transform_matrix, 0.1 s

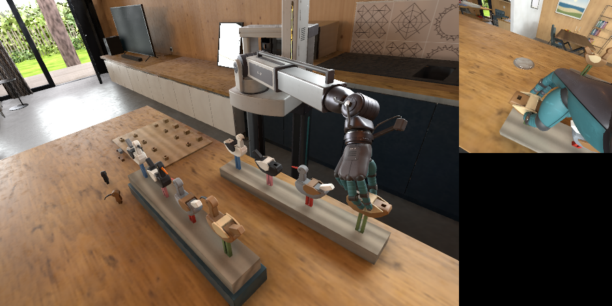R 569 726 1078, 8 42 -90, 100 -9 5, 36, tips 15 19 123, 24 70 123, 6 71 123, -8 28 65, -17 31 56. Base. Camera 1095 802 1541, -59 -59 -54, -65 75 -11
matrix: 0.058 0.995 0.080 0.569 0.904 -0.087 0.418 0.726 0.423 0.048 -0.905 1.078; gripper: 0.036; thumb: 0.015 0.019 0.123; index: 0.024 0.070 0.123; middle: 0.006 0.071 0.123; ring: -0.008 0.028 0.065; little: -0.017 0.031 0.056
base: 0.000 0.000 0.000

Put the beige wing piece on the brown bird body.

matrix: 0.058 0.995 0.080 0.569 0.904 -0.087 0.418 0.726 0.423 0.048 -0.905 1.077; gripper: 0.037; thumb: 0.016 0.019 0.123; index: 0.023 0.071 0.123; ring: -0.008 0.029 0.065; little: -0.016 0.031 0.057
